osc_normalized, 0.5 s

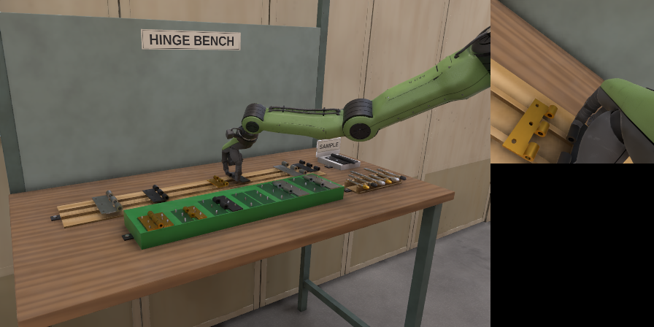R 556 -621 36, -1 0 -100, 29 -96 0, 33, tips 16 13 124, 15 78 125, 6 44 64, -10 41 57. Base. Camera 822 518 431, -25 -92 -29, -97 26 2

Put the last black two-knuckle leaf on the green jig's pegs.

[-0.129, 0.176, 0.272, -0.008, 0.050, -0.146, 0.62, 0.000, 0.000, 0.000, 0.000, 0.000, 0.000, 0.000, 0.006, -0.010, 0.000, 0.008, -0.007, 0.000, 0.000, 0.000]
